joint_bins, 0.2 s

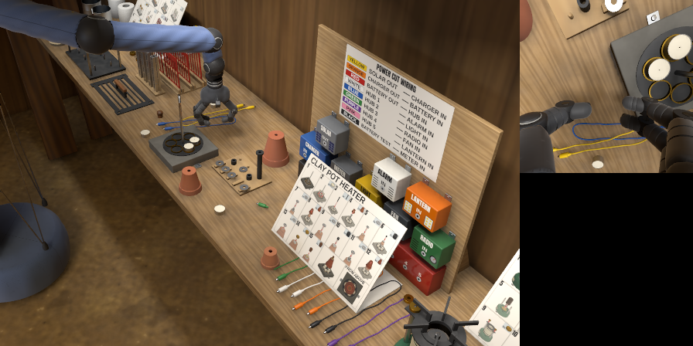R joints 90 63 -110 67 -70 10 -57, 784 -731 88, 3 6 -100, -89 45 0, 44, tips 0 -34 159, 15 33 160, -15 32 160. Torso joints 874. Base. Camera -226 -2440 1439, 45 63 -63, 82 -57 1

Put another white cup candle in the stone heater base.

124 119 134 131 129 122 163 73 128 128 128 128 128 128 128 128 128 127 128 128 128
